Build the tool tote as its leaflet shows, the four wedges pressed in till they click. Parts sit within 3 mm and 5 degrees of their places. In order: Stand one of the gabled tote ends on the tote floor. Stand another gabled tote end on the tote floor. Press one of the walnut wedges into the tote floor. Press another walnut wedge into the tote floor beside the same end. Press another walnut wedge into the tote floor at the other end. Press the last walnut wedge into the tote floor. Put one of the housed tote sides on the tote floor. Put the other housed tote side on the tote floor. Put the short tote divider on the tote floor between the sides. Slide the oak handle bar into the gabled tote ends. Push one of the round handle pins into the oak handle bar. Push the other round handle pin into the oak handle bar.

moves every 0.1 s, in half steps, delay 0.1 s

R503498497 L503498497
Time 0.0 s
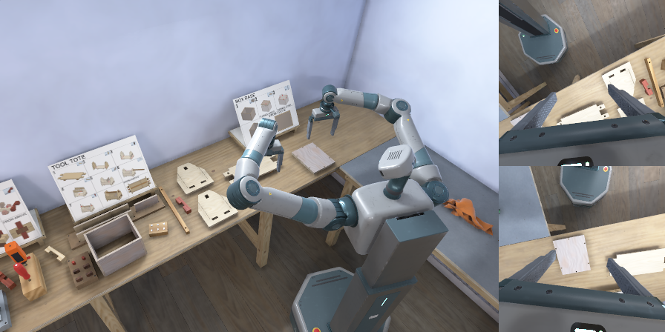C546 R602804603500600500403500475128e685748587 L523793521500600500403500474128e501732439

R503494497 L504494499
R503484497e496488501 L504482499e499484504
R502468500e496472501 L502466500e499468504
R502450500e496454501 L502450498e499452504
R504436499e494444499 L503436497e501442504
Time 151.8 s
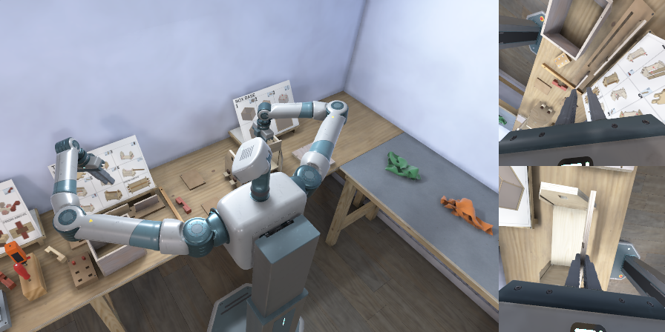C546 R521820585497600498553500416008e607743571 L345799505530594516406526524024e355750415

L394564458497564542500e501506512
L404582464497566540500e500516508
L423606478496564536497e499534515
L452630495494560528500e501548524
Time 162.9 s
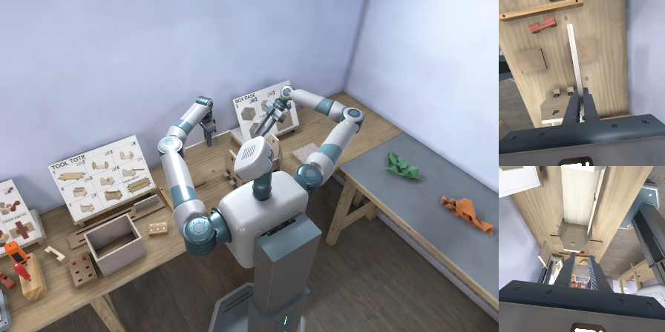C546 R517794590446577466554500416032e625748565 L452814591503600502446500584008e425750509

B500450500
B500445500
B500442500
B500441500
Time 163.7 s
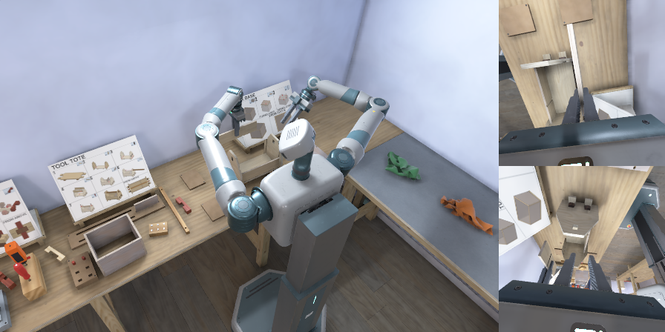C546 R554795615446577466554500416032e661748589 L489814616502600501446500584008e460750533

B500473500
B500484500
hold
hold
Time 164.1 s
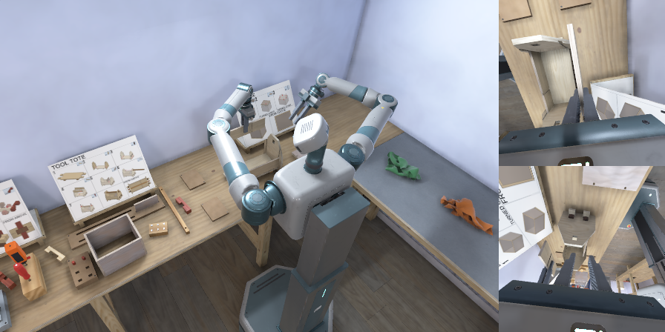C546 R565795622446576466554500416032e671748596 L500814623502600501446500584008e470750540

hold
hold
hold
hold
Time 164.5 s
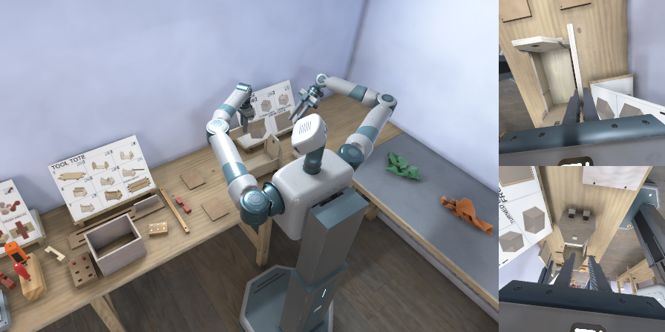C546 R564794621446577466554500416032e671748596 L499814622503600502446500584008e470750540

hold
hold
hold
L505506476
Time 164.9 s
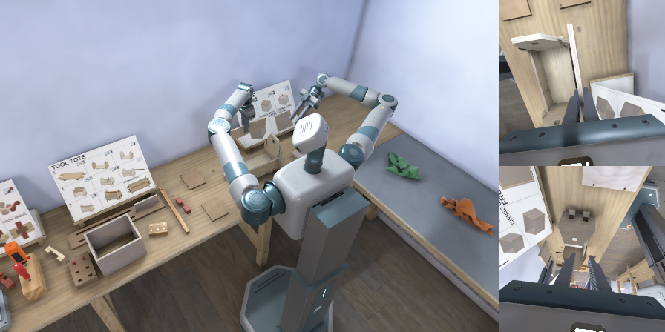C546 R565795622446577466554500416032e671748596 L499814623502600501446500584008e471750540

L515518460
R502498498 L523526446
L525528445
L523526456
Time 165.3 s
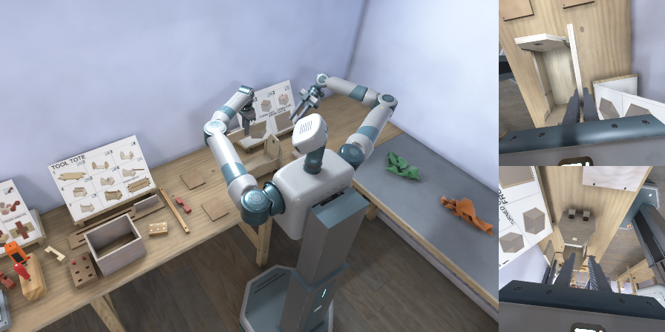C546 R564795622446577466554500416032e671748596 L501817618502600502446499584008e466751538

L516524470500500498500
hold
L502506491
hold
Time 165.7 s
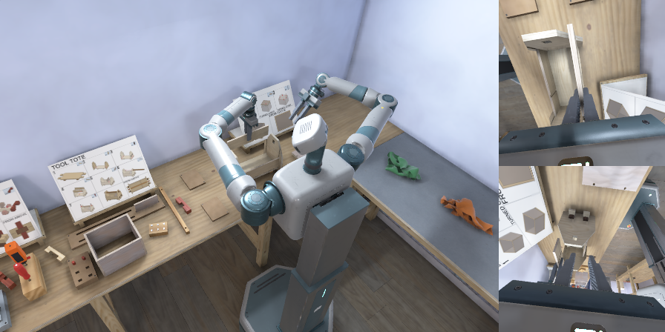C546 R565795622446577466554500416032e671748596 L504821613503600502446500584008e462754536

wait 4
L497498497
hold
hold
L497504497
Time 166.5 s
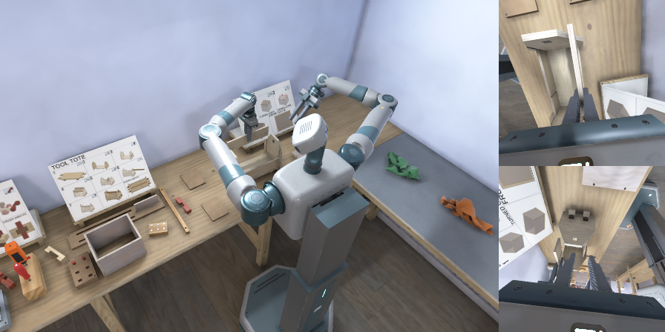C546 R565795622446577466554500416032e671748596 L504822613503600502446500584008e461754536

L500510498
L500516498
L502518498502502498500
L499514496
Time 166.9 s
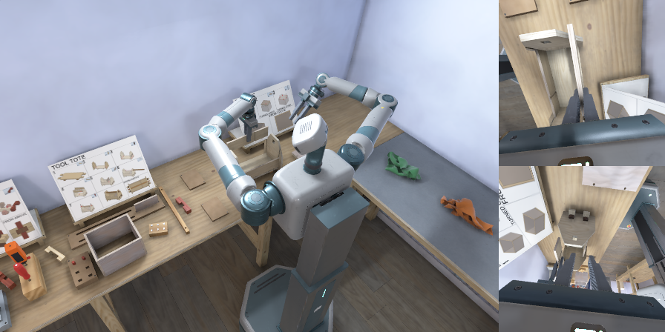C546 R565795622446577466554500416032e671748596 L504823613503600502446500584008e461755536

L497508495
L494500493
L494498493
L497500495498500502500
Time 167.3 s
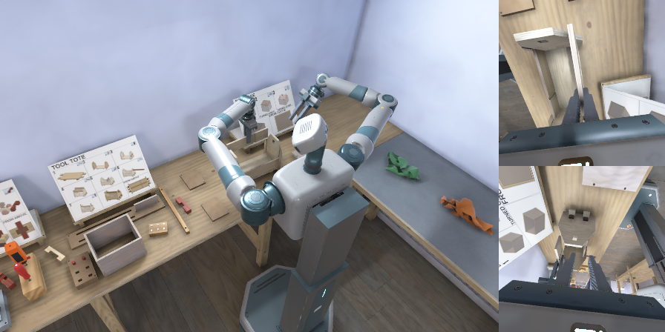C546 R564795622446577466554500416032e671748596 L504826613504600502447500585008e461757536

L499504496497500505500
L502506498497500505500
L502508498497500505500
hold
